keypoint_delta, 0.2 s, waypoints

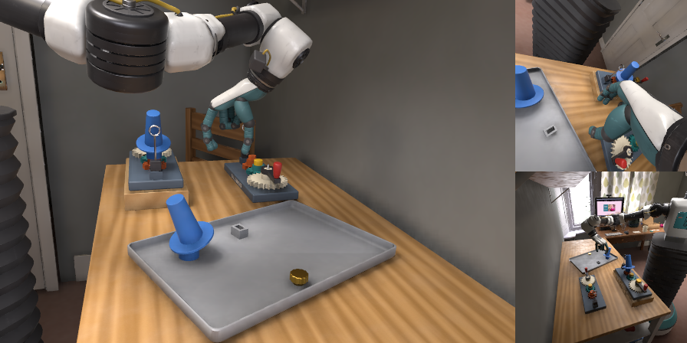R -50 187 780, 0 100 0, -94 0 35, 56, tips 15 11 124, 24 82 125, 6 83 125, -9 40 66, -21 39 59. Base. Camera 354, 1 29 96, 100 -4 0

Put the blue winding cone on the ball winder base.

R501501500504500499496499502t500499500i500500500m500500500r500500499l501500500 B515524433
